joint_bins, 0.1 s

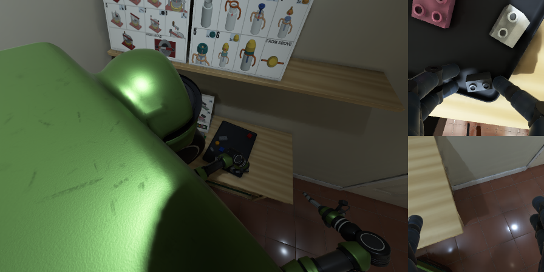R joints 12 6 98 49 -97 45, 597 -201 1054, 62 19 -76, 43 -89 13, 126, tips 0 -75 146, 12 74 147, -12 74 147. L joints 0 -15 97 32 -56 125, 410 170 881, 0 0 -100, 73 -69 0, 40, tips 0 29 145, 12 -28 147, -12 -28 147. Torso joints 815. Base. Head 58 59. Camera 68 57 1805, 27 44 -86, 85 -53 0

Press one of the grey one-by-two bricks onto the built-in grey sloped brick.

128 128 128 128 128 128 255 128 128 128 128 128 128 128 128 128 128 128 127 128 129 128 80 128 128 128 128 129 128 128 129 128 128 128 128 128 128 128
